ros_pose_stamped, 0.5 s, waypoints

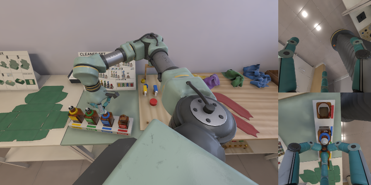R 415 -199 194, 0 0 -100, 1 100 0, 18, tips 0 -18 132, 14 9 133, -15 8 133. L 304 430 348, 0 0 -100, 50 -87 0, 142, tips 0 82 147, 71 -41 147, -71 -41 147. Base. Head -52 47. Camera 74 -61 659, 41 -54 -74, -79 -61 0
right_pose: {position: {x: 0.4149, y: -0.1987, z: 0.1939}, orientation: {x: -0.005, y: -1.000, z: -0.002, w: 0.001}}
right_gripper: {position: 0.0182}
right_thumb: {thumb_x: 0.0000, thumb_y: -0.0177, thumb_z: 0.1322}
right_index: {index_x: 0.0140, index_y: 0.0087, index_z: 0.1325}
right_middle: {middle_x: -0.0148, middle_y: 0.0084, middle_z: 0.1326}
left_pose: {position: {x: 0.3041, y: 0.4300, z: 0.3484}, orientation: {x: 0.966, y: 0.259, z: -0.003, w: 0.000}}
left_gripper: {position: 0.1421}
left_thumb: {thumb_x: 0.0000, thumb_y: 0.0820, thumb_z: 0.1466}
left_index: {index_x: 0.0711, index_y: -0.0410, index_z: 0.1465}
left_middle: {middle_x: -0.0711, middle_y: -0.0410, middle_z: 0.1465}
base: {forward: 0.0000, left: 0.0000, turn_left: 0.000}
head: {pan: -0.909, tilt: 0.826}

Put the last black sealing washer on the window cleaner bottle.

right_pose: {position: {x: 0.4141, y: -0.2003, z: 0.1923}, orientation: {x: -0.005, y: -1.000, z: -0.002, w: 0.001}}
right_gripper: {position: 0.0035}
right_thumb: {thumb_x: 0.0000, thumb_y: -0.0152, thumb_z: 0.1306}
right_index: {index_x: 0.0111, index_y: 0.0066, index_z: 0.1315}
right_middle: {middle_x: -0.0105, middle_y: 0.0054, middle_z: 0.1299}
left_pose: {position: {x: 0.3042, y: 0.4299, z: 0.3484}, orientation: {x: 0.966, y: 0.259, z: -0.002, w: 0.000}}
head: {pan: -0.907, tilt: 0.826}
